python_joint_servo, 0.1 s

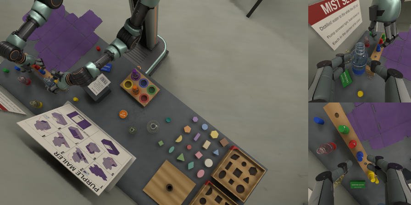R joints 55 -12 42 -7 -97 -144, 658 -112 157, 0 1 -100, -90 44 1, 34, tips 0 -26 145, 12 25 146, -12 25 146. L joints 25 -6 85 39 -72 22, 662 41 221, 51 -68 -53, -86 -46 -24, 29, tips 0 23 144, 12 -24 146, -12 -24 146. Torso joints 843. Base. Camera 558 624 1303, -13 -10 -99, -63 78 0
right.servo_j([0.953, -0.215, 0.727, -0.116, -1.688, -2.519])
right.gripper.move(0.034)
right.move_thumb(0.000, -0.026, 0.145)
right.move_index(0.012, 0.025, 0.146)
right.move_middle(-0.012, 0.025, 0.146)
left.servo_j([0.434, -0.104, 1.489, 0.681, -1.261, 0.383])
left.gripper.move(0.029)
left.move_thumb(0.000, 0.023, 0.144)
left.move_index(0.012, -0.024, 0.146)
left.move_middle(-0.012, -0.024, 0.146)
torso.move(0.843)
base.move(0.000, 0.000, 0.000)

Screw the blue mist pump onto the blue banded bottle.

right.servo_j([0.950, -0.217, 0.724, -0.129, -1.684, -2.547])
right.move_thumb(0.000, -0.025, 0.145)
right.move_middle(-0.012, 0.026, 0.146)
left.gripper.move(0.014)
left.move_thumb(0.000, -0.006, 0.130)
left.move_index(0.012, 0.000, 0.137)
left.move_middle(-0.012, 0.000, 0.137)
